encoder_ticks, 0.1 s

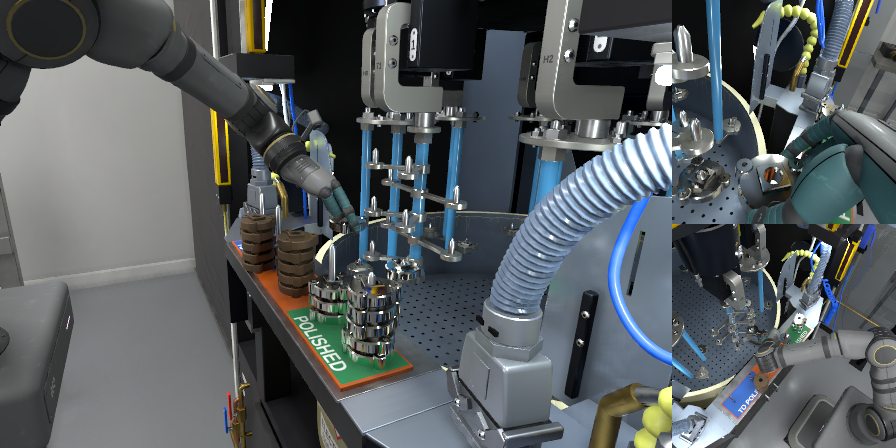R joints 36 40 67 101 93 -82 -18, 559 -7 987, 54 -3 -84, -7 -100 0, 32, tips 12 8 104, 13 67 105, 5 37 53. Torso joints 524. Base. Camera 283 -549 1163, 41 86 -29, 90 -43 1
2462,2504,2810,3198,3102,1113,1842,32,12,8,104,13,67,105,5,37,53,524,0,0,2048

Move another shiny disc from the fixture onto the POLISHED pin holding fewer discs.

2550,2432,2836,3238,3185,1072,1880,17,14,27,102,15,47,101,5,37,54,524,0,0,2048
